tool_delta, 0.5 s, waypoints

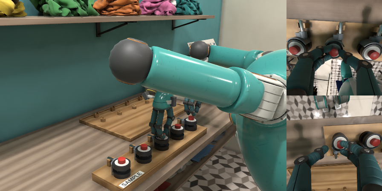R 202 370 988, -2 100 -3, -62 -4 -78, 27, tips 0 -23 145, 12 22 146, -12 22 147. L 67 387 819, -2 100 -3, 62 4 78, 15, tips 0 19 146, 12 -14 146, -12 -13 146. Base. Camera 468, 0 30 95, 100 -1 0

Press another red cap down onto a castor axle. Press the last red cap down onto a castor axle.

R500496523500500500501t500500500i500501500m500501500 L500499500500500500485t500486495i500508497m500508497
